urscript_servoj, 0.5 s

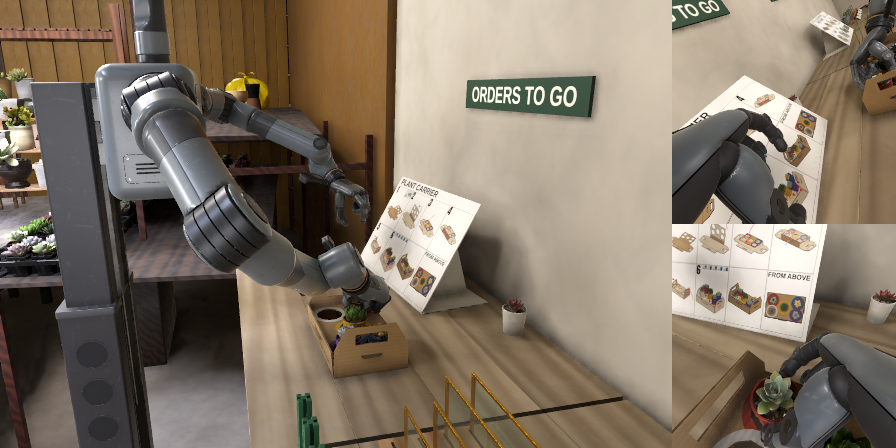R joints 22 61 -71 111 13 -19 91, 456 -79 58, -15 57 -81, 98 16 -6, 29, tips 17 15 124, 26 77 125, 6 45 64, -14 42 57. L joints 33 85 -55 109 129 -25 -56, 528 249 165, 13 -27 -95, -57 76 -30, 39, tips 17 -9 116, 27 -84 117, 6 -43 74, -13 -40 67. Torso joints 803. Base. Camera 178 -1102 540, 21 94 -26, 98 -22 -1
servoj([0.3918, 1.0628, -1.2431, 1.9318, 0.2293, -0.3245, 1.5888]) # right
rq_move(178) # right
set_thumb([0.017, 0.015, 0.124]) # right
set_index([0.026, 0.077, 0.125]) # right
set_middle([0.006, 0.045, 0.064]) # right
set_ring([-0.014, 0.042, 0.057]) # right
servoj([0.5805, 1.4789, -0.9538, 1.9056, 2.2564, -0.4343, -0.9802]) # left
rq_move(152) # left
set_thumb([0.017, -0.009, 0.116]) # left
set_index([0.027, -0.084, 0.117]) # left
set_middle([0.006, -0.043, 0.074]) # left
set_ring([-0.013, -0.040, 0.067]) # left
set_torso([0.803])
set_base([0.000, 0.000, 0.0000])

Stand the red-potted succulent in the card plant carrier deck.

servoj([0.3857, 1.0537, -1.2404, 1.9205, 0.2237, -0.3215, 1.5868]) # right
rq_move(217) # right
set_thumb([0.018, 0.021, 0.123]) # right
set_index([0.026, 0.070, 0.124]) # right
set_middle([0.006, 0.045, 0.063]) # right
set_ring([-0.013, 0.042, 0.057]) # right
rq_move(153) # left
set_thumb([0.017, -0.008, 0.116]) # left
set_middle([0.006, -0.043, 0.075]) # left
set_ring([-0.013, -0.041, 0.066]) # left
set_base([0.000, 0.000, -0.0002])
